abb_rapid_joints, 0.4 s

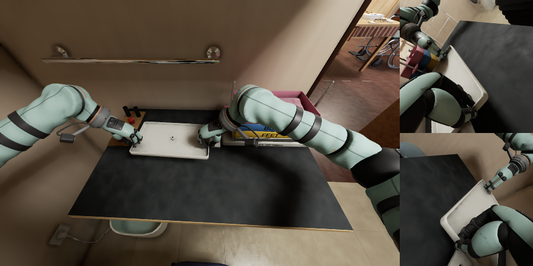R joints 79 43 -50 102 106 -80 0, 520 -3 83, 11 0 -99, 0 100 0, 0, tips 14 35 104, 18 44 105, 6 44 105. L joints 54 73 -28 104 132 -88 -30, 515 249 82, 11 1 -99, 0 100 1, 0, tips 12 -34 104, 18 -43 104, 4 -44 105. Torso joints 130. Base. Head 3 32. Camera 231 6 471, 66 4 -75, 5 -100 -1
T_ROB_R: MoveAbsJ [79.0,42.8,-50.1,102.0,106.5,-80.4,-0.3], vmax, fine, tool0;
T_ROB_R: g_MoveTo 0.0;
T_ROB_R: Set_thumb [14.0,35.1,104.1];
T_ROB_R: Set_index [17.6,44.3,104.9];
T_ROB_R: Set_middle [6.3,44.3,105.2];
T_ROB_L: MoveAbsJ [54.3,72.7,-28.2,103.9,131.9,-87.8,-30.3], vmax, fine, tool0;
T_ROB_L: g_MoveTo 0.0;
T_ROB_L: Set_thumb [12.0,-33.9,103.5];
T_ROB_L: Set_index [17.6,-42.8,104.2];
T_ROB_L: Set_middle [3.5,-43.8,105.0];
Set_torso [129.9];
Set_base [0.0,0.0,0.0];
Set_head [3.1,32.0];

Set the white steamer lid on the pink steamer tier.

T_ROB_R: MoveAbsJ [86.4,44.4,-47.3,100.5,115.3,-86.5,3.0], vmax, fine, tool0;
T_ROB_R: Set_thumb [18.2,68.0,83.8];
T_ROB_R: Set_index [15.8,22.7,92.4];
T_ROB_R: Set_middle [4.2,32.0,98.2];
T_ROB_L: MoveAbsJ [63.1,75.9,-28.5,103.2,139.6,-93.3,-24.2], vmax, fine, tool0;
T_ROB_L: Set_thumb [15.8,-65.0,85.4];
T_ROB_L: Set_index [15.7,-23.2,93.2];
T_ROB_L: Set_middle [4.3,-31.8,98.0];
Set_base [0.0,0.2,0.0];
Set_head [3.1,31.9];
